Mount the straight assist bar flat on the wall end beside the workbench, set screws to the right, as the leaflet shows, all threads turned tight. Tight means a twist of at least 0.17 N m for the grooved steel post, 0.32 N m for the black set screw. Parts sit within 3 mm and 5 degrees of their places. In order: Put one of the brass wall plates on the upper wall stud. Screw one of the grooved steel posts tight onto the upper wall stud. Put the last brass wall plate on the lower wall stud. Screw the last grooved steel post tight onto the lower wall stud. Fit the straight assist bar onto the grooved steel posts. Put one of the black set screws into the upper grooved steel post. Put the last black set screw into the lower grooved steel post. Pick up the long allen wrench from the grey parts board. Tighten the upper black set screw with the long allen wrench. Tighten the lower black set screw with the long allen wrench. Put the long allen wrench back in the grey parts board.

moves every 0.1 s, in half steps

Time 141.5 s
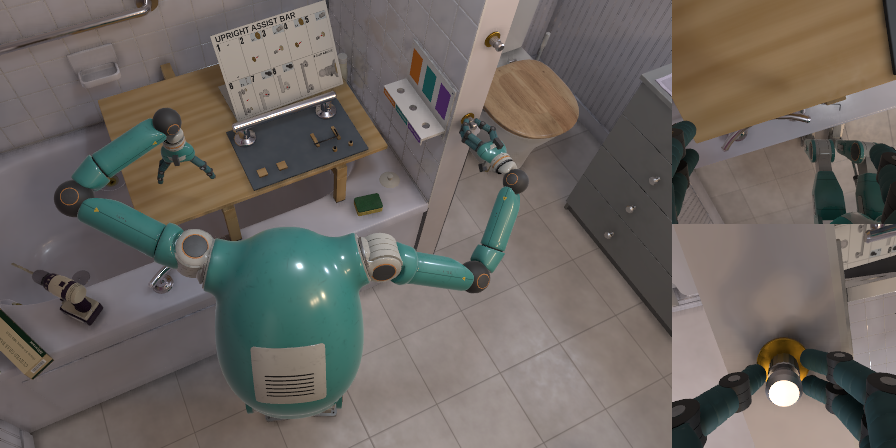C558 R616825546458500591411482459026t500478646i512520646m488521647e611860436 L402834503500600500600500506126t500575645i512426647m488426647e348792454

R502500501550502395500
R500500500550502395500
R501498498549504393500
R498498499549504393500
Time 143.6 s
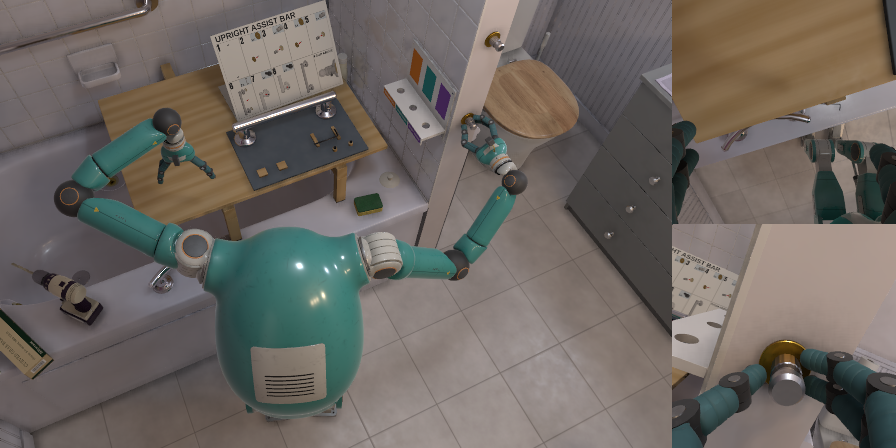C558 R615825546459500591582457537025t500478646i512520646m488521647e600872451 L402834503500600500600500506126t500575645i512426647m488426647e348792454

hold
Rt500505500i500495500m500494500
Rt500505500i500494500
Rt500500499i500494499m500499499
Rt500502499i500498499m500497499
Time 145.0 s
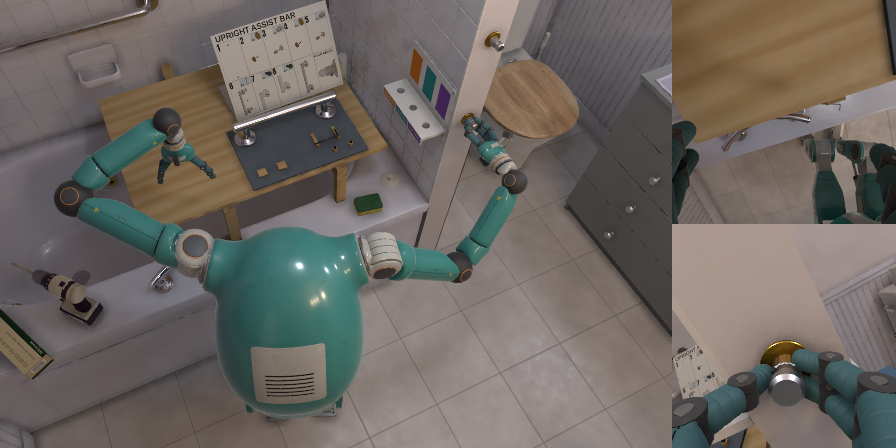C558 R615824546459500591582544537014t500484645i512514646m488515647e602870448 L402834503500600500600500506126t500575645i512426647m488426647e348792454

R500500500451496607500i500486494m500483493
R500500500451496607500
R500500500451498607500e508492486
R501500498451498605500
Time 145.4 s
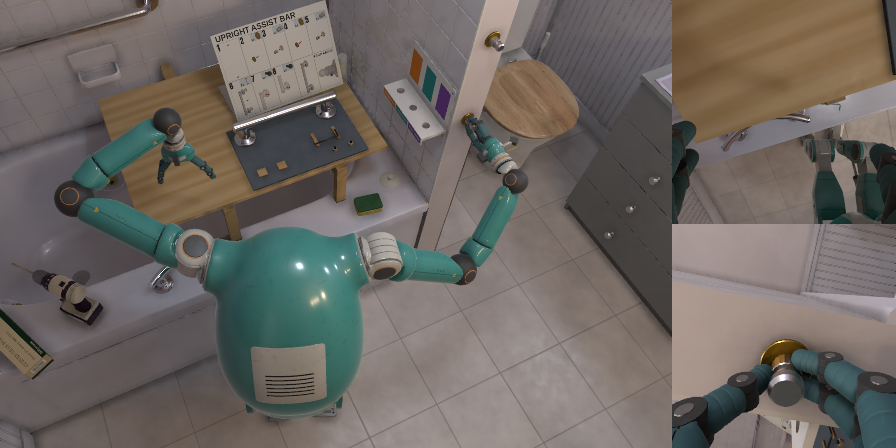C558 R616824546459500591511599505013t500484645i512514646m488515647e604868445 L402834503500600500600500506126t500575645i512426647m488426647e348792454

R501500498451498605500
R500500500451498607500
R498502499451498607500e509490484
R498500499451498605500
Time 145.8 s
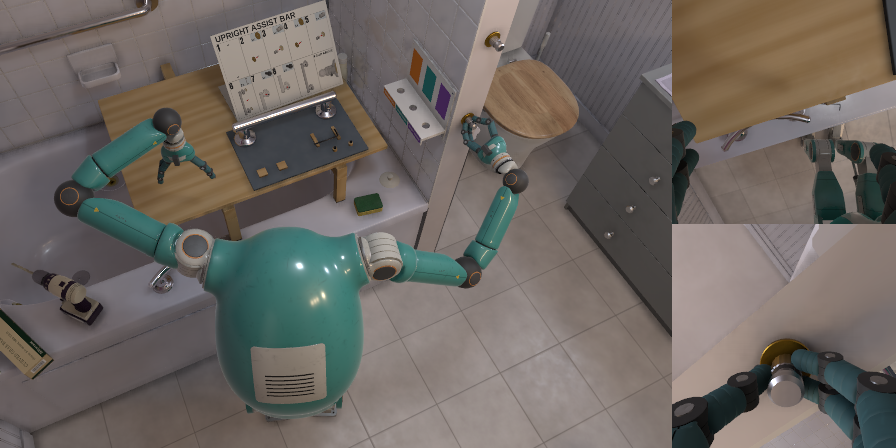C558 R616825546459500591438573472013t500484645i512514646m488515647e607866442 L402834503500600500600500506126t500575645i512426647m488426647e348792454

R498500499451498605500
R498500499451498607500
R498500499451498607500t500519491i500488495e512484481
R498500499453498606500
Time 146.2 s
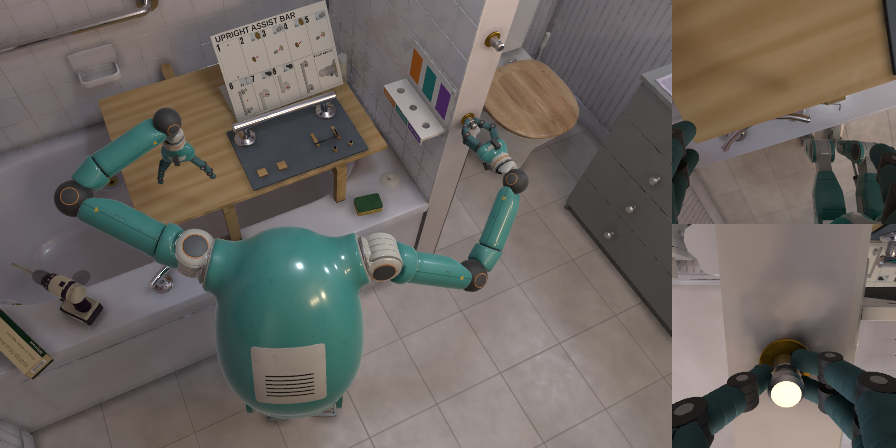C558 R616825546458501591409506458013t500484645i512513646m488515647e610862437 L402834503500600500600500506126t500575645i512426647m488426647e348792454

R498500499453498606500
R498500499451498607500
R498498499451498607500
R498498499451498605500e516470478
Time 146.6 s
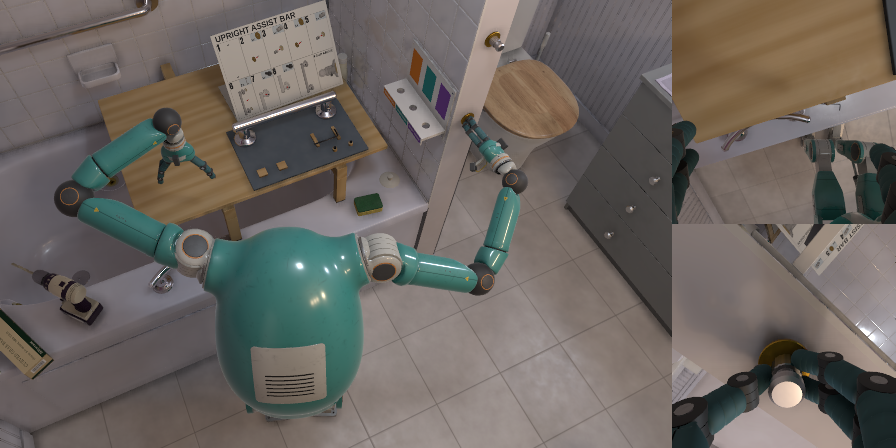C558 R616825546458500591445421475013t500484645i512514646m488515647e613856432 L402834503500600500600500506126t500575645i512426647m488426647e348792454

R498498499451496605500
R498498499451496607500
R498498499451498607500
R498498499455500596500
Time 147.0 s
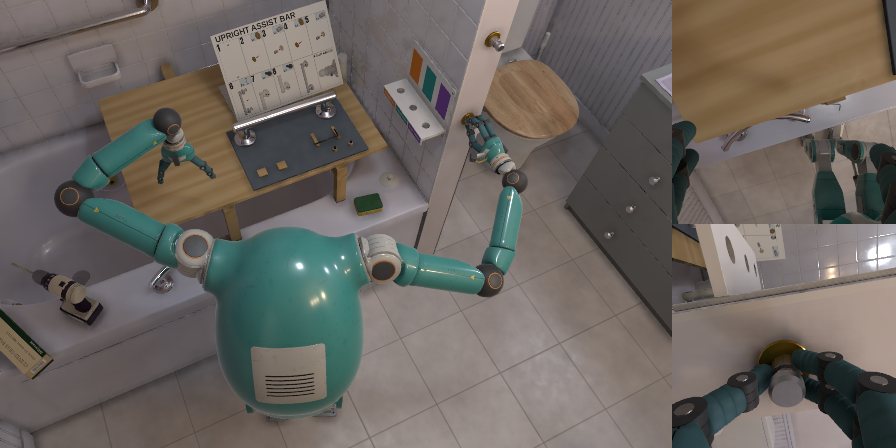C558 R615825546458500591520402509013t500484645i512514646m488515647e616848427 L402834503500600500600500506126t500575645i512426647m488426647e348792454

R500500500473500558500
R500500500
hold
hold
Rt500513495i500491497m500488496
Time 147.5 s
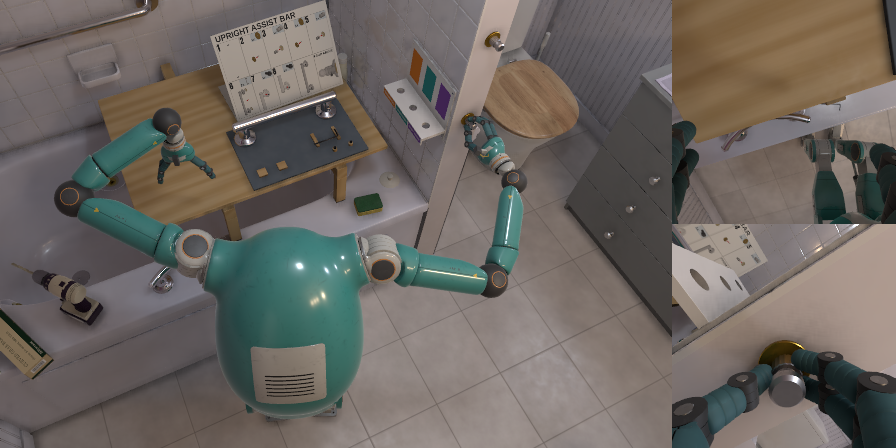C558 R615825546458500591544412520014t500484645i512514646m488515647e617845425 L402834503500600500600500506126t500575645i512426647m488426647e348792454

Rt500504499i500497499m500496499
Rt500499500i500501500m500501500
Rt500498500i500502500m500502500
Rt500497500i500503500m500503500
Rt500497500i500504500m500504500
Rt500497500
Rm500503500
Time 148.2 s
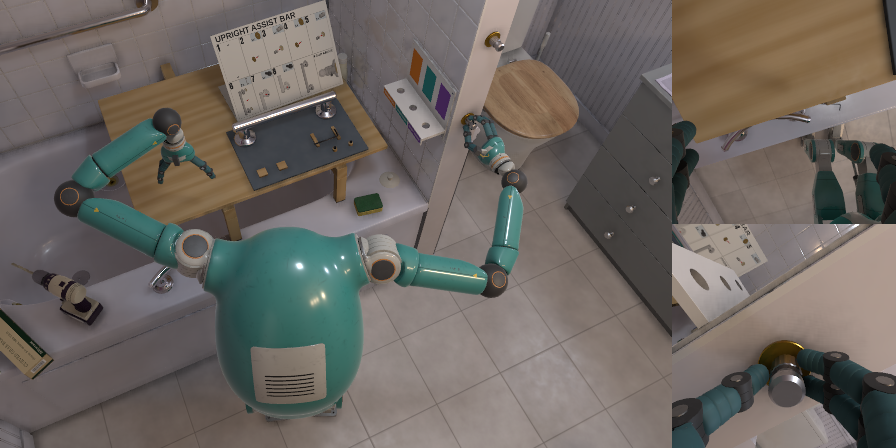C558 R615825546458500591544412520023t500479646i512519646m488520647e617845425 L402834503500600500600500506126t500575645i512426647m488426647e348792454

Ri500502500
hold
R500500500504500491500m500500499e496512505
R500500500522500453500i500501500
R500500500540502415500
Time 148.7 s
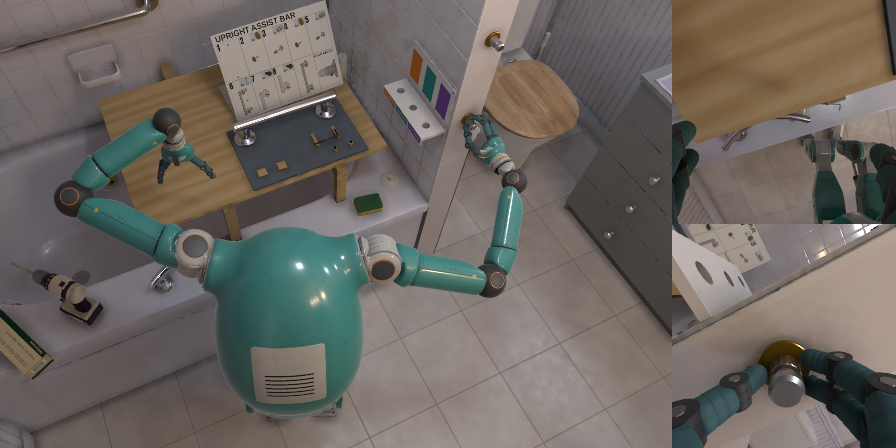C558 R615825546458500591537409517025t500478646i512520646m488521647e616848426 L402834503500600500600500506126t500575645i512426647m488426647e348792454

R502500501548502396500
R502500501549502393500
R502500501549502395500
R502500501549502395500e482536527
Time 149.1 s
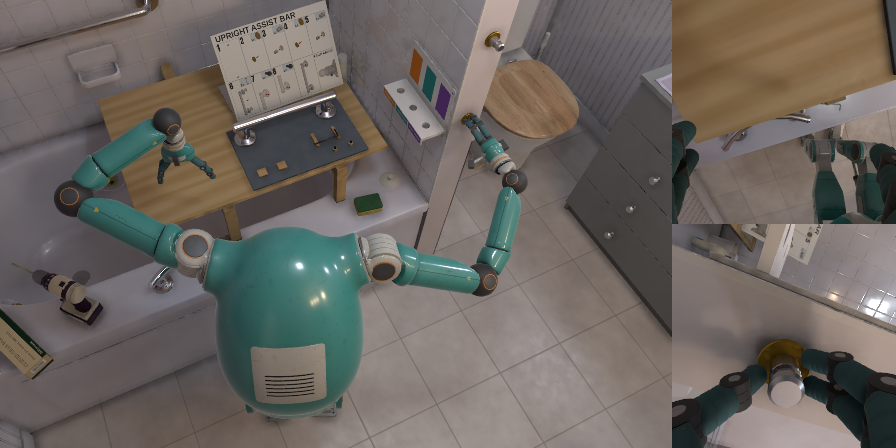C558 R616825546458500591464408483025t500478646i512521646m488521646e613855431 L402834503500600500600500506126t500575645i512426647m488426647e348792454

R502500501549502395500
R502500501549502395500
R500498500549502393500
R500498500549502393500
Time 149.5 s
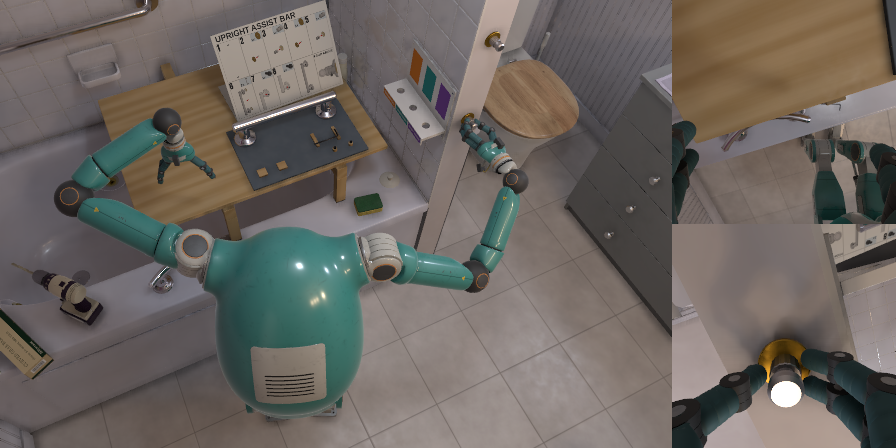C558 R616825546458500591411482459025t500478646i512521646m488521646e610862437 L402834503500600500600500506126t500575645i512426647m488426647e348792454

R500498500549502395500e484522523
R500500500549502395500
R500498500549504393500
R500498500549504393500
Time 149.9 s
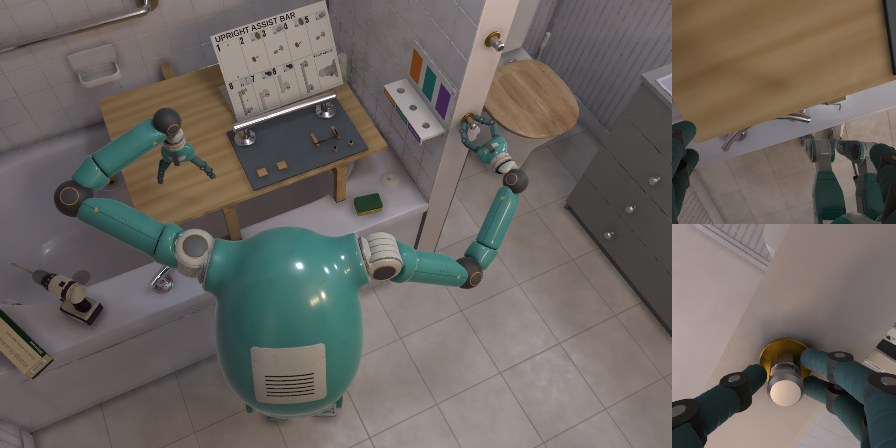C558 R616825546459500591430564468025t500478646i512521646m488521646e607865441 L402834503500600500600500506126t500575645i512426647m488426647e348792454

R498498499549502395500
R498498499549502395500e487514521
R498500499549502395500
R498500499549502393500
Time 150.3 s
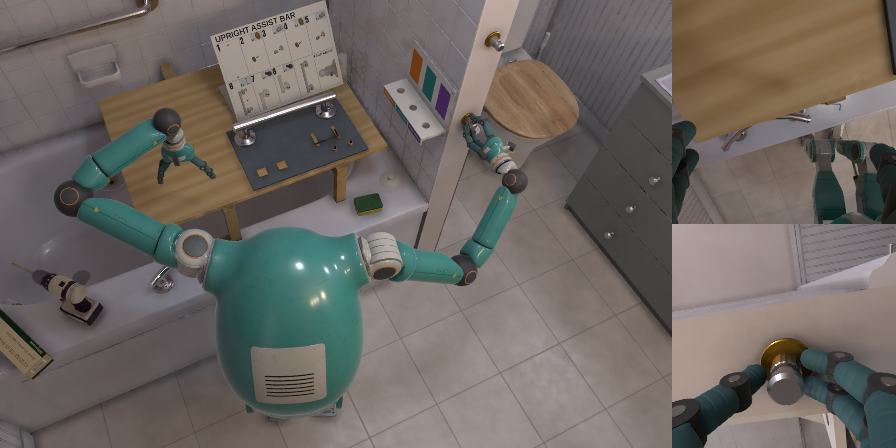C558 R616825546459500591499600500025t500478646i512521646m488521646e604868445 L402834503500600500600500506126t500575645i512426647m488426647e348792454

R498498499549502393500
R500500500549502395500e489510517
R500502500549502395500
R500500500549502395500
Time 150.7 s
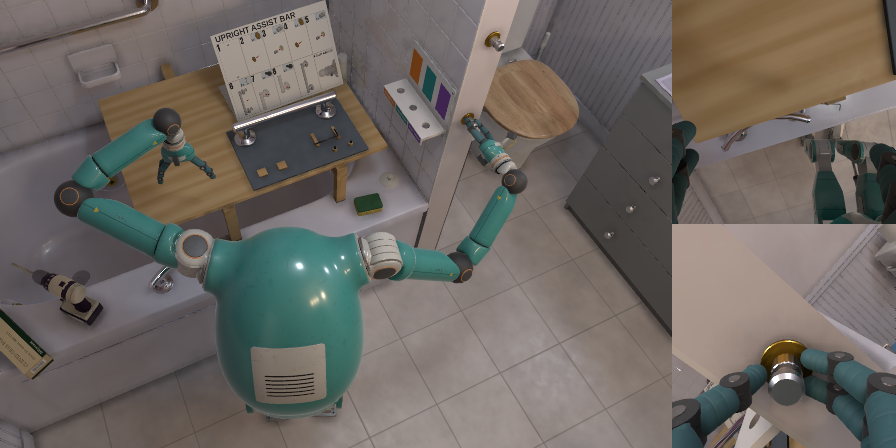C558 R615825546459500591569565531025t500478646i512521646m488521646e602870448 L402834503500600500600500506126t500575645i512426647m488426647e348792454

R498500499549502393500
R498500499549502393500e490506513
R500502500549502395500
R500502500545502404500
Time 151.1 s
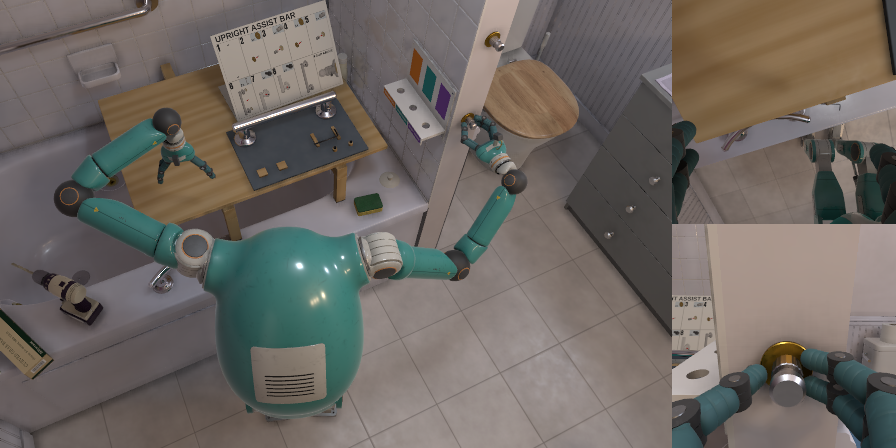C558 R615825546458500591590484541025t500478646i512521646m488521646e600871451 L402834503500600500600500506126t500575645i512426647m488426647e348792454

R500502500527502442500
R500500500509500480500
hold
hold
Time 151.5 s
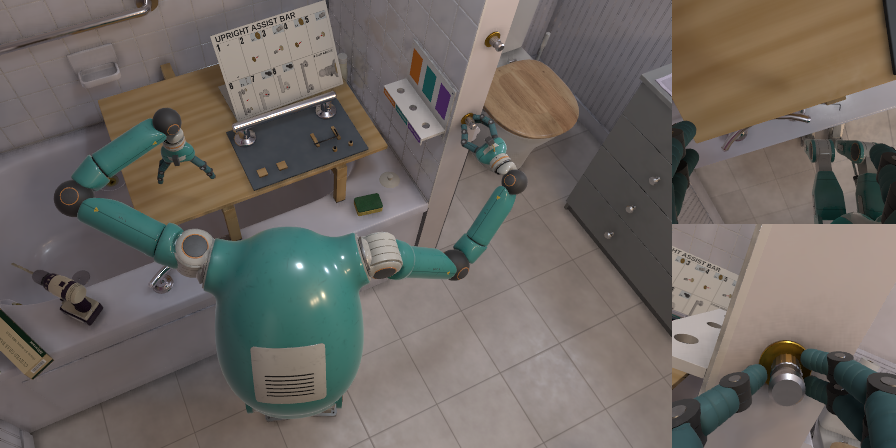C558 R615825546458500591582456537025t500478646i512521646m488521646e600871451 L402834503500600500600500506126t500575645i512426647m488426647e348792454

Rt500505500i500496500m500496500
hold
Rt500505500i500496500m500496500
Rt500505500i500495500m500496500
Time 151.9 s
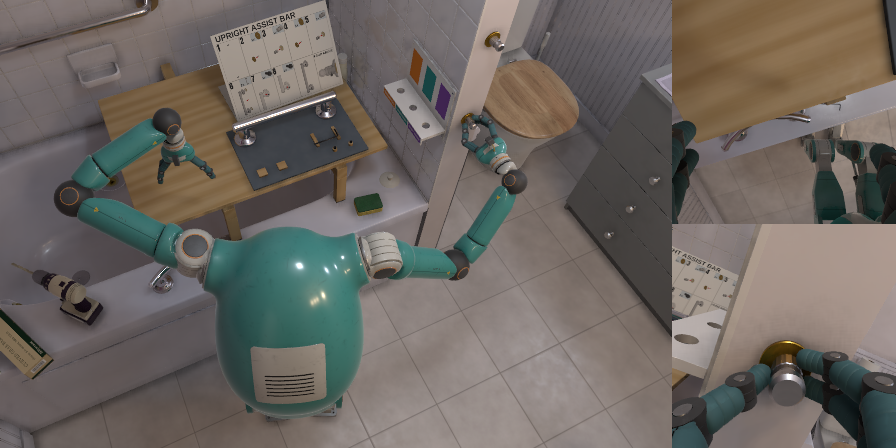C558 R615825546458500591582457538017t500483646i512517646m488517647e600871451 L402834503500600500600500506126t500575645i512426647m488426647e348792454

Rt500500499m500501500
Ri500495500
Rt500506498i500497499m500496499
Rt500514495i500492497m500490497
Rt500516494i500491496m500489496
Rt500513495i500492496m500492497
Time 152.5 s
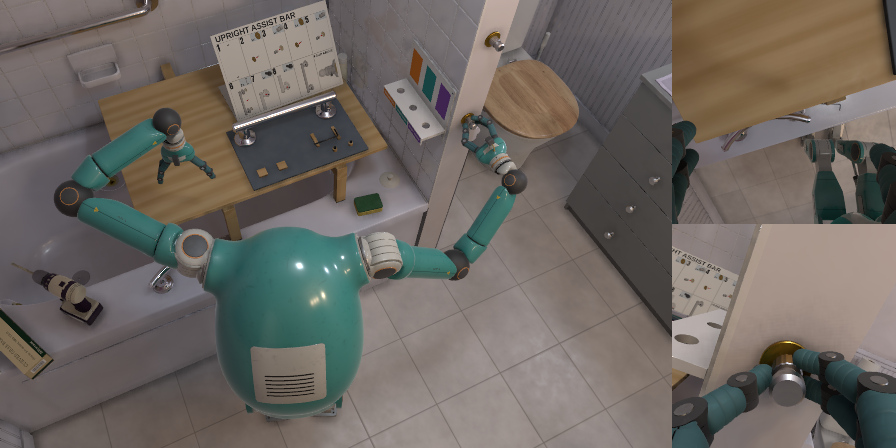C558 R615825546458500591582457538014t500484645i512515647m488516646e600871451 L402834503500600500600500506126t500575645i512426647m488426647e348792454

R500500500496500509500t500514495i500491497m500490497
R501500498477500549500i500491497e500500500
R503498499459498587500t500514494i500491496
R502498501451498605500t500514494i500489496m500489496
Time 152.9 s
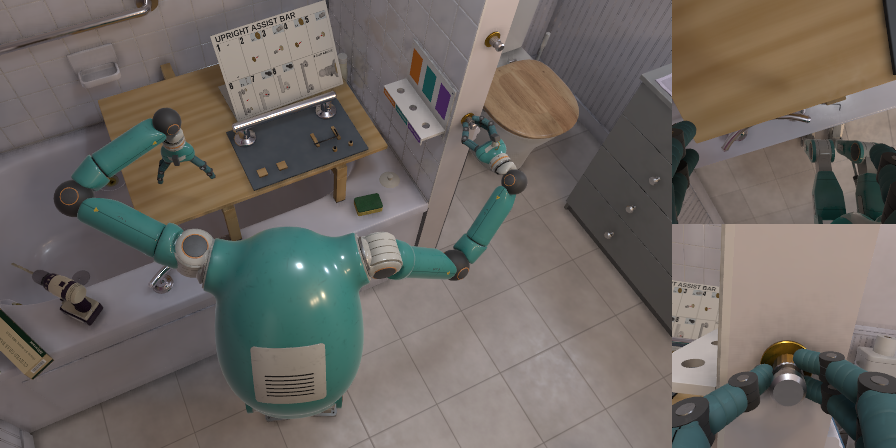C558 R615825546458500591591492542014t500485645i512515646m488517646e601871450 L402834503500600500600500506126t500575645i512426647m488426647e348792454

R502500501450498609500t500515493i500489495m500488495
R502500501450498609500t500517493i500488495m500487495e506498492
R502500501450498609500t500518492i500487495
R502500501450498609500m500486495
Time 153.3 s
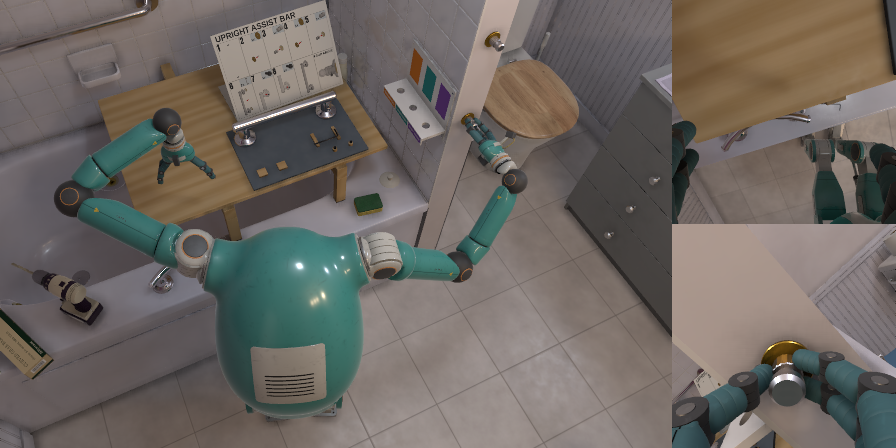C558 R615824546459500591569565532014t500485645i512515646m488516646e602870448 L402834503500600500600500506126t500575645i512426647m488426647e348792454

R502502501450498609500
R500502500450498609500e507494488
R500502500451498607500
R500502500451496607500
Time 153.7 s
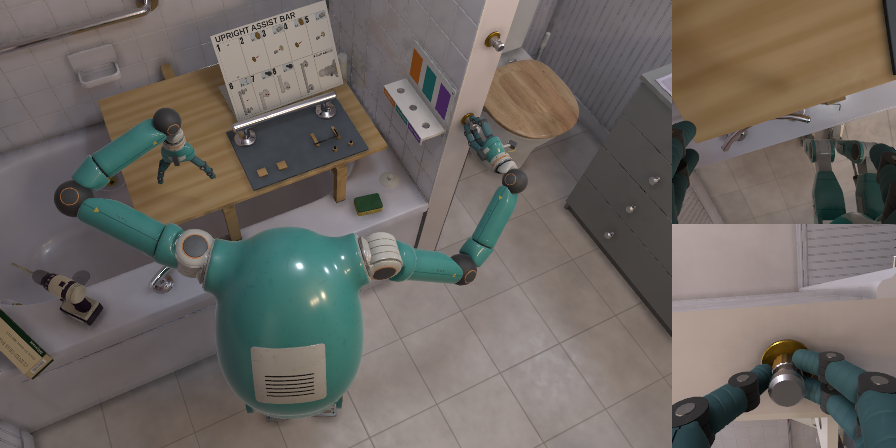C558 R616824547459500591488599495014t500484645i512514646m488516646e605868445 L402834503500600500600500506126t500575645i512426647m488426647e348792454

R500502500452496604500e511490485
R498502499459498587500
R498502499466498570500
R498500499471498564500
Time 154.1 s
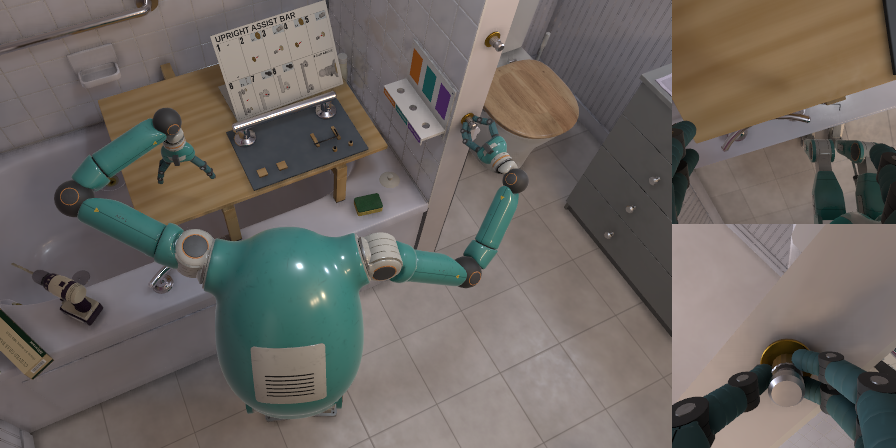C558 R616825547458500591431565468014t500484645i512514646m488516646e607866442 L402834503500600500600500506126t500575645i512426647m488426647e348792454

R498500499472498562500e504494491
R498500499473498560500
R496500498473498560500
R496500498473500560500
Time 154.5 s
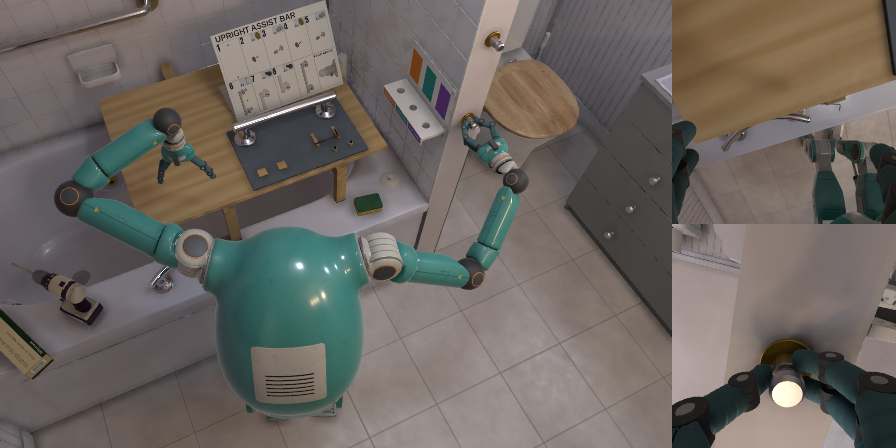C558 R616825547458500591411521459014t500484645i512514646m488516646e608864439 L402834503500600500600500506126t500575645i512426647m488426647e348792454

R498500499473498560500
R498500499472498562500e506492492
R496500498473498558500
R498496499480500542500
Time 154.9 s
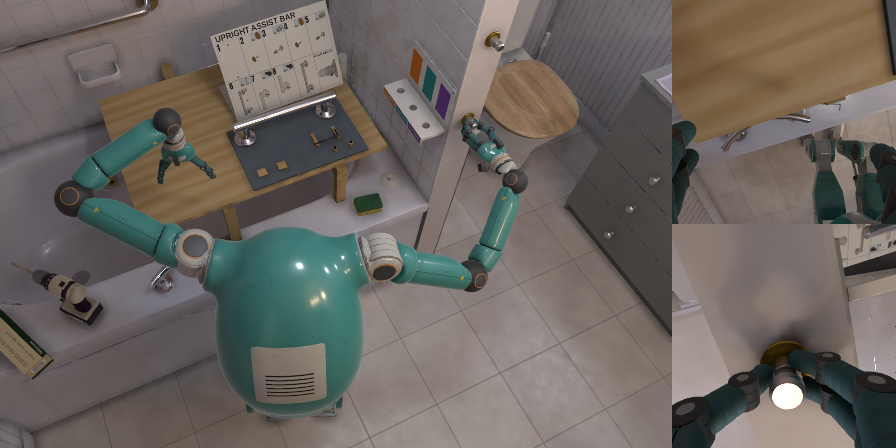C558 R616826547458500591413473460012t500484645i512511645m488517646e610862437 L402834503500600500600500506126t500575645i512426647m488426647e348792454

R498496499487500527500t500519492i500492497m500484494
R498496499491500522500
R498496499491498520500
R500494500491498520500
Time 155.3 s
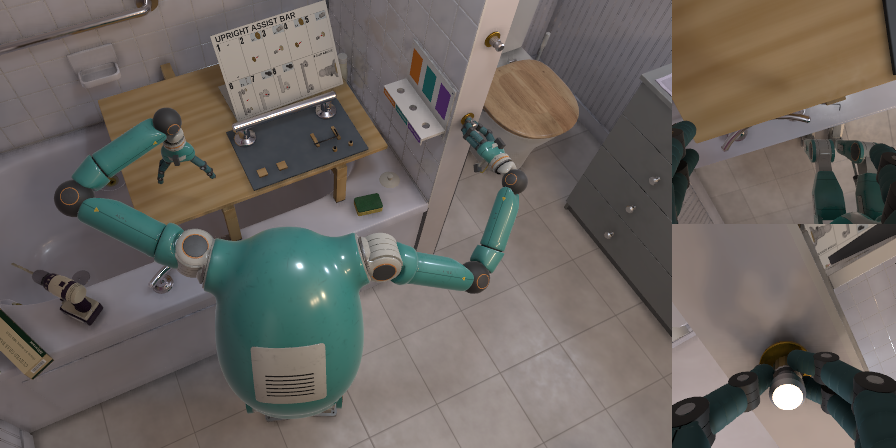C558 R616826547458500591418456463012t500484645i512511645m488517646e611861435 L402834503500600500600500506126t500575645i512426647m488426647e348792454

R500494500491500522500
R498500499503500493500
hold
hold
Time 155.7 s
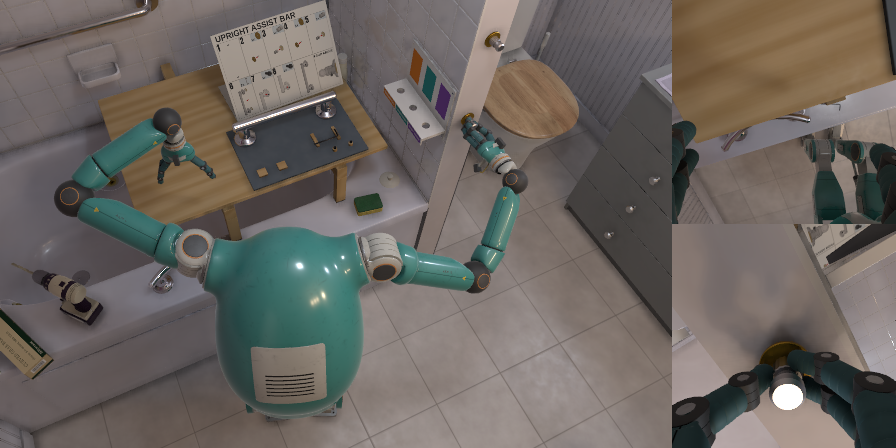C558 R616826547458500591419454463012t500484645i512511645m488517646e611860435 L402834503500600500600500506126t500575645i512426647m488426647e348792454

hold
hold
R498500499491500520500
R498500499483500534500
R498498499487500527500
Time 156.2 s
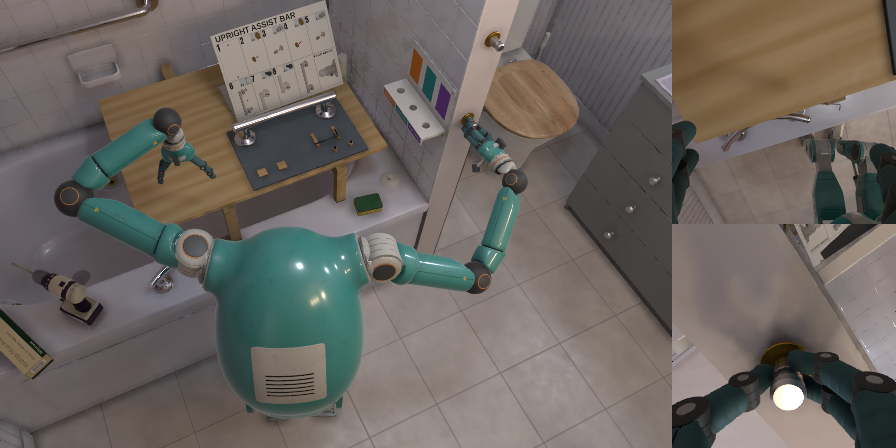C558 R616826547458500591424446465012t500485645i512510645m488517647e611859434 L402834503500600500600500506126t500575645i512426647m488426647e348792454

Rt500519491i500495497m500482492
hold
hold
R500496500493500517500
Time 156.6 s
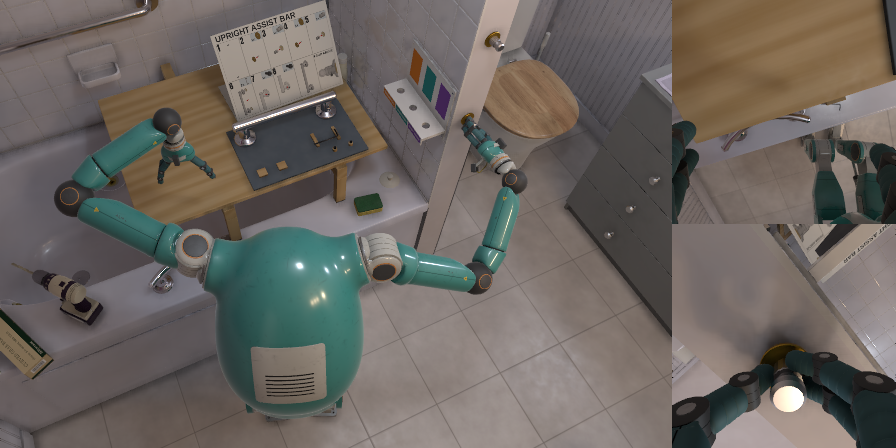C558 R615826547458501591428438467011t500485645i512509644m488518646e612859434 L402834503500600500600500506126t500575645i512426647m488426647e348792454

R500496500487500531500
R501496498490500524500i500497499
hold
hold
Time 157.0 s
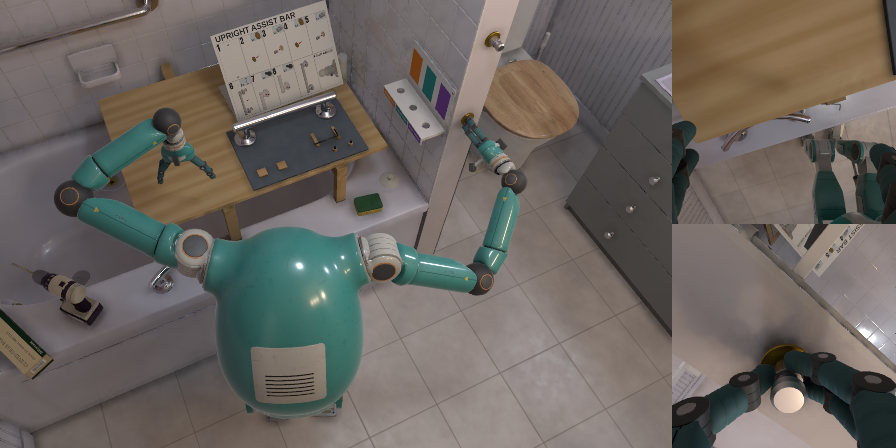C558 R615826546458500591438427472010t500486645i512508644m488518646e612858433 L402834503500600500600500506126t500575645i512426647m488426647e348792454

R500500500500500500500
hold
hold
hold
R500500500500500500500i500499500m500479492
hold
hold
hold
R500500500500500500500
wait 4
Rt500510496i500499500m500488496
Rt500501500i500499500m500499500
Rt500499500i500501500m500501500
Rt500497500i500503500m500502500
Rt500497500i500505500m500503500
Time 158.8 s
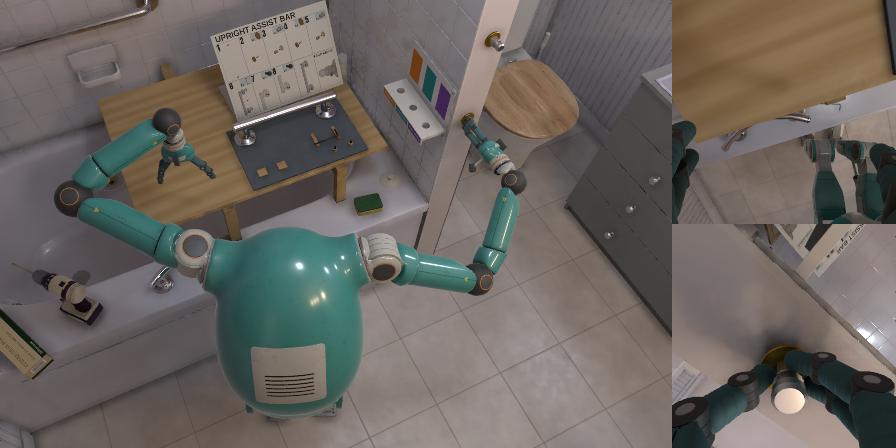C558 R615826546458500591437428471014t500484645i512509645m488521647e612858433 L402834503500600500600500506126t500575645i512426647m488426647e348792454

Rt500492500i500512501m500507500
Rt500484500i500524501m500515500
Rt500482500i500528501m500515500
Rt500487500i500517501m500509500
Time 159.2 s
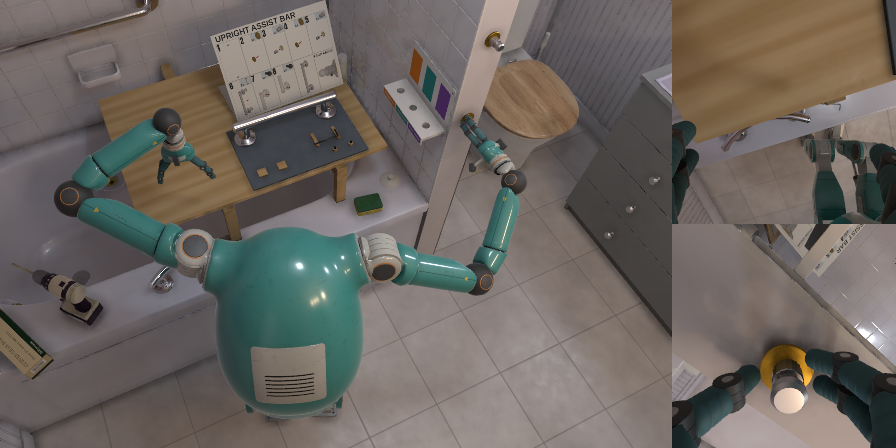C558 R615826546458500591437428471036t500473646i512524646m488530647e612858433 L402834503500600500600500506126t500575645i512426647m488426647e348792454

hold
hold
Ri500499500
R503498493499500502500
R511494474498498504500
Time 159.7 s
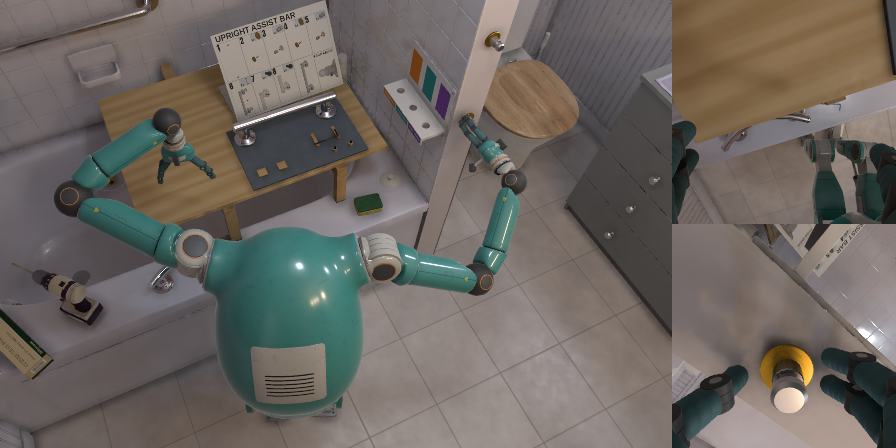C558 R615826546458500591438427471055t500464645i512536647m488536647e612858432 L402834503500600500600500506126t500575645i512426647m488426647e348792454

R507486453502494501500
R488474434511486494500
R463460424519480486500
R437450422526474480500
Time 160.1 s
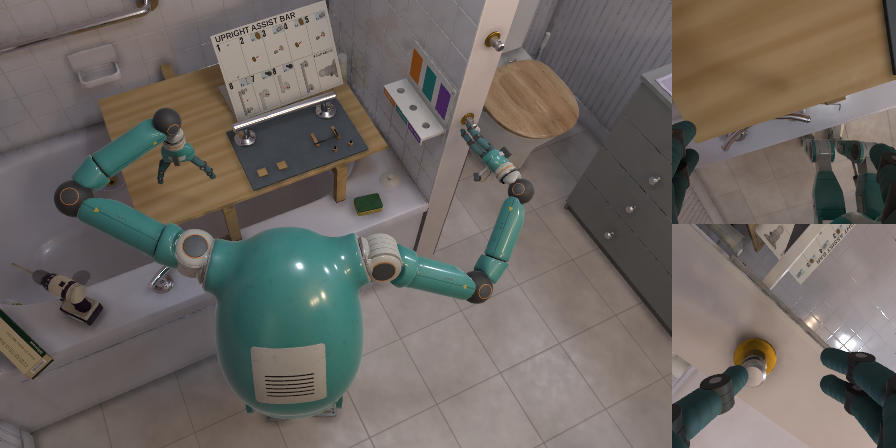C558 R613820533450496586438432461055t500464645i512536647m488536647e611860426 L402834503500600500600500506126t500575645i512426647m488426647e348792454

R416446426530470476500
R406446430533468473500e485526511
R397456440534468471500
R385472454535466469500
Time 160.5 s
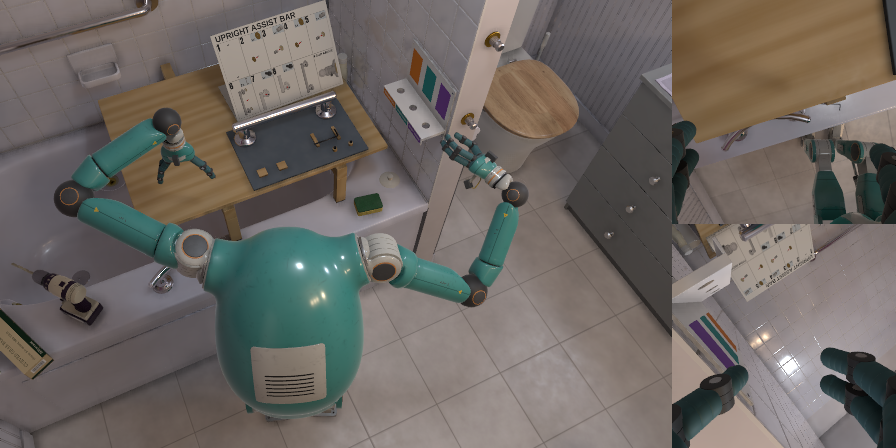C558 R593809518431489571439457434055t500464645i512536647m488536647e608865427 L402834503500600500600500506126t500575645i512426647m488426647e348792454

R375488472534462466500
R372500490530462465500e496504557
R371510502525462465500e498496566
R371516509523462466500e501486570
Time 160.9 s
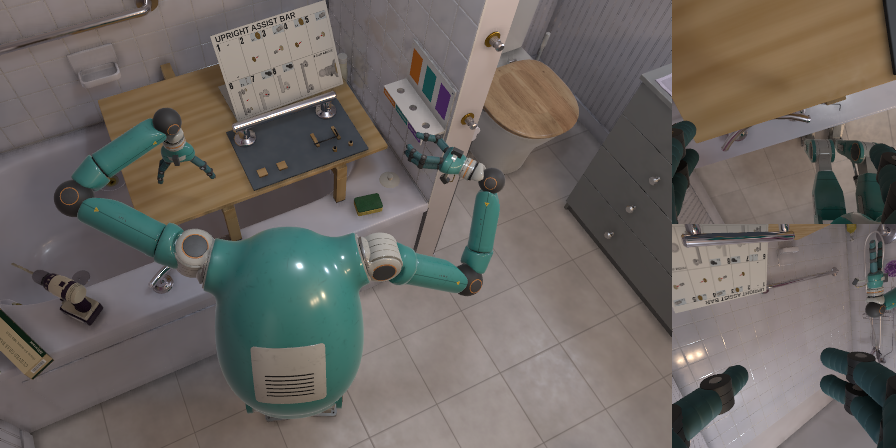C558 R564809514412496547454488412055t500464645i512536647m488536647e607866438 L402834503500600500600500506126t500575645i512426647m488426647e348792454

R374522512520462467500e502478572
R374526512518462467500e502470577
R374530510519464465500e501462581
R375536508520464463500e497454585
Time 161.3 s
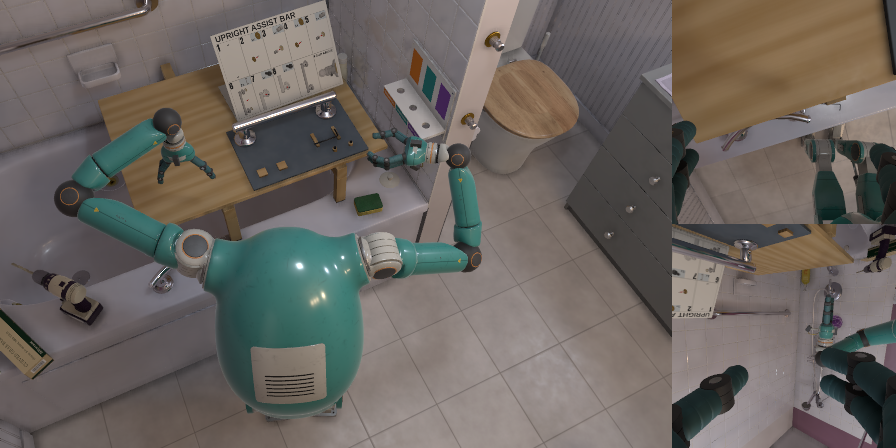C558 R540814515403511523477508403055t500464645i512536647m488536647e607860455 L402834503500600500600500506126t500575645i512426647m488426647e348792454

R378542505518464462500e492448586
R386548502518464462500e483448588
R394552503518466462500e474452589
R403554509517470464500e459458591
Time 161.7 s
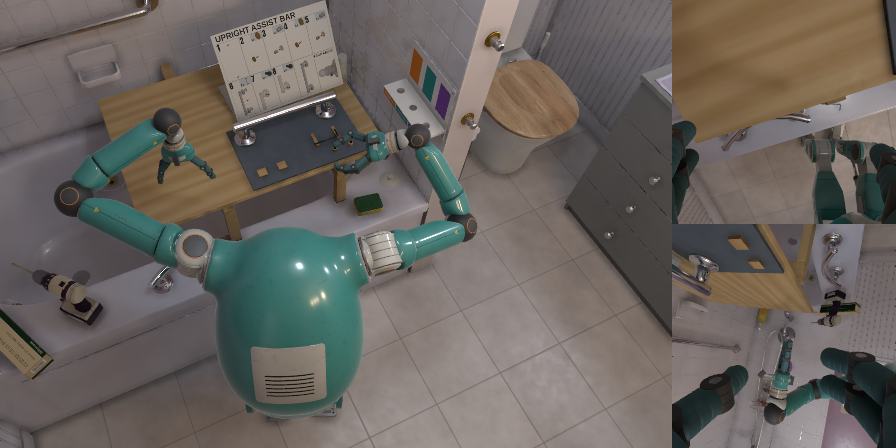C558 R511825515408540497514525404055t500464645i512536647m488536647e603849474 L402834503500600500600500506126t500575645i512426647m488426647e348792454

R410556519515470465500e443466595
R411560530513472464500e423472600
R410560545514474462500
R410560564511478463500
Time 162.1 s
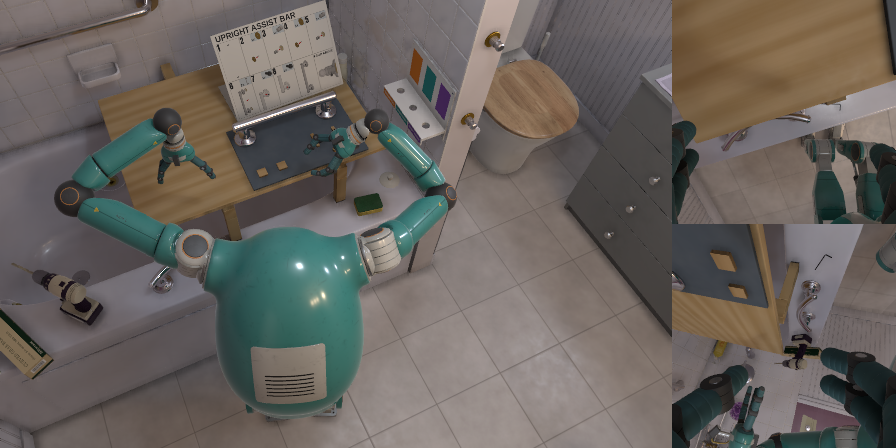C558 R494837519422561485539528412055t500464645i512536647m488536647e587843495 L402834503500600500600500506126t500575645i512426647m488426647e348792454

R414556581509486463500
R419548594508496464500
R428536604509504467500
R438524613511510468500
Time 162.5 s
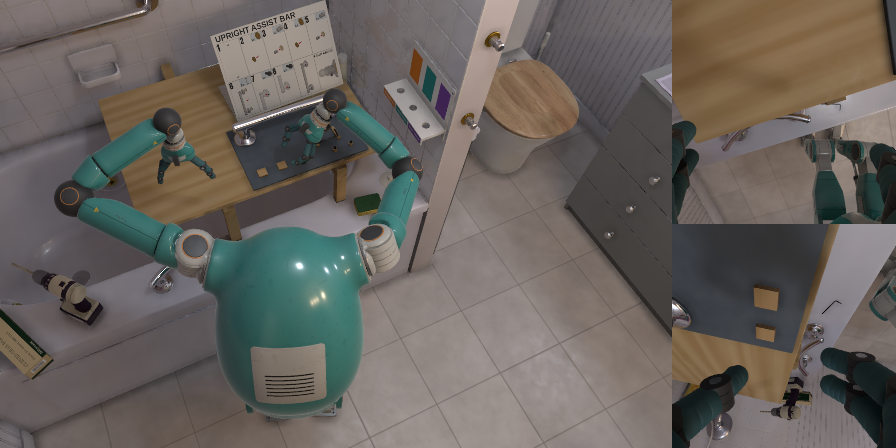C558 R475850540445582483554520418055t500464645i512536647m488536647e562834511 L402834503500600500600500506126t500575645i512426647m488426647e348792454

R448512619516516468500
R464498622521520465500
R481482618527522468500
R498468608529524471500
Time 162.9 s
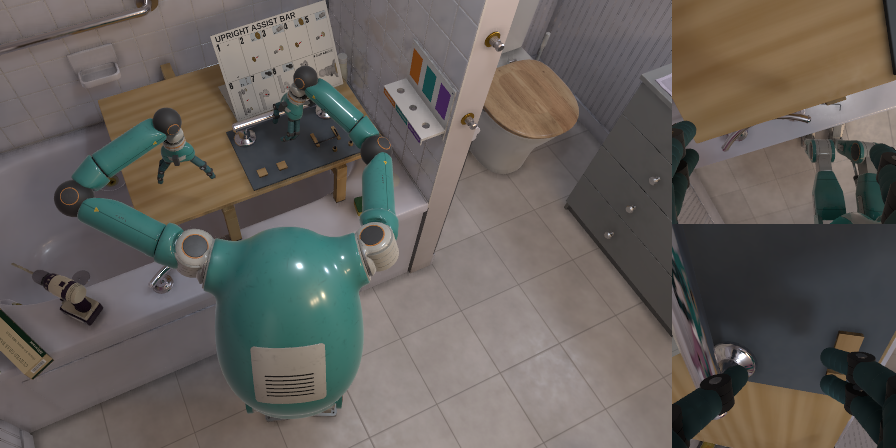C558 R467850566467594501549518415055t500464645i512536647m488536647e539818517 L402834503500600500600500506126t500575645i512426647m488426647e348792454

R509464593531522474500
R516464576528518479500
R515476556521514485500
R511498537515510491500
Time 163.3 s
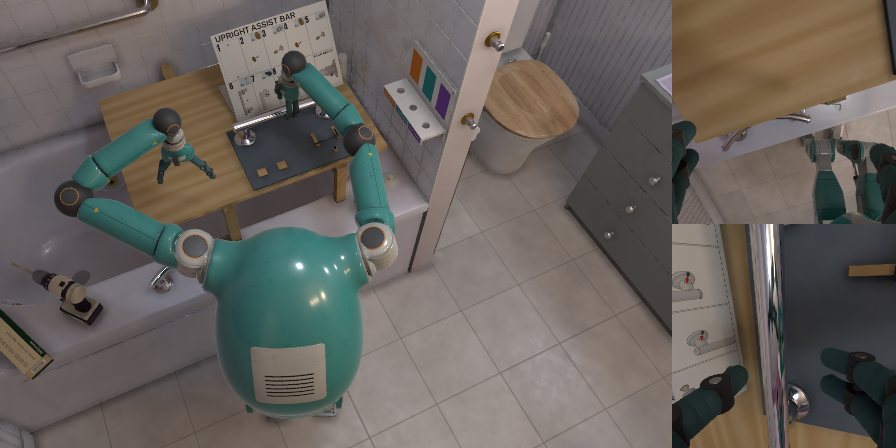C558 R471843583484596522542527413055t500464645i512536647m488536647e527807515 L402834503500600500600500506126t500575645i512426647m488426647e348792454

R507510520510506496500
hold
hold
R498500499500500500500
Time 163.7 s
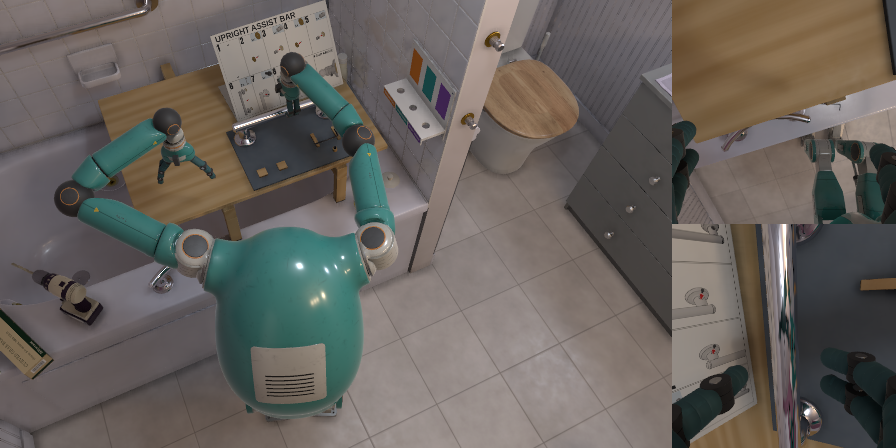C558 R471845585487595527541530414055t500464645i512536647m488536647e527807515 L402834503500600500600500506126t500575645i512426647m488426647e348792454

hold
R500500500
R499508502
R497526507
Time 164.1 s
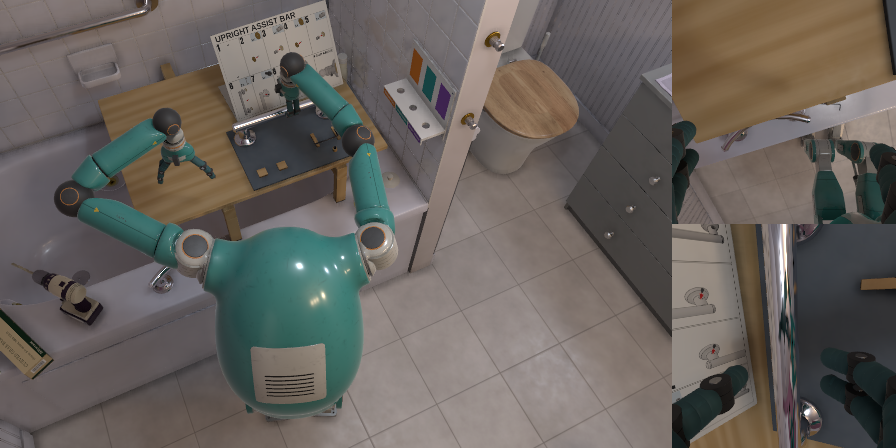C558 R471845585487595527541530414055t500464645i512536647m488536647e527808515 L402834503500600500600500506126t500575645i512426647m488426647e348792454

R493542512
R493546512
R493542512
R495536511
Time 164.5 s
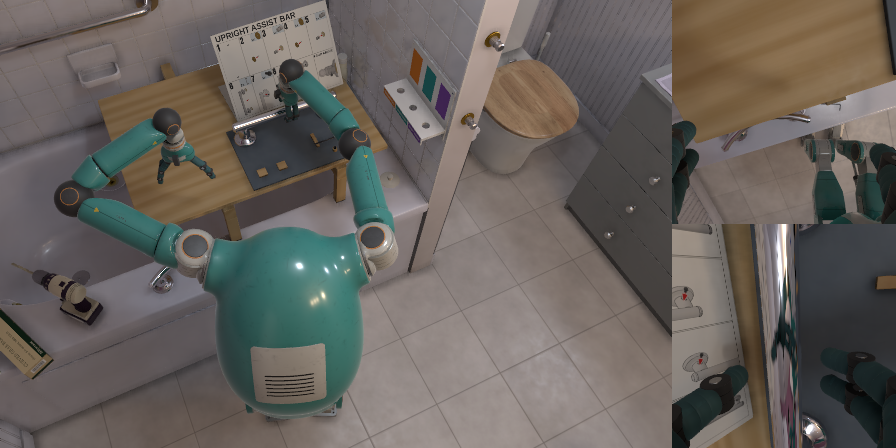C558 R470853587487596527541530414055t500464645i512536647m488536647e524812515 L402834503500600500600500506126t500575645i512426647m488426647e348792454

R497528507
hold
hold
hold
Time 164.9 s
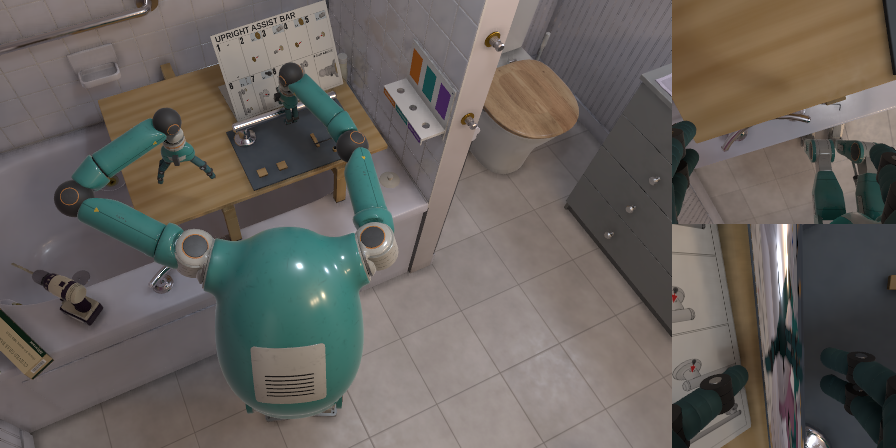C558 R469858589487595527541530414055t500464645i512536647m488536647e523813515 L402834503500600500600500506126t500575645i512426647m488426647e348792454

R500500500t500505500i500495500m500495500
hold
Rt500505500i500495500m500495500
Rt500505500i500495500m500495500
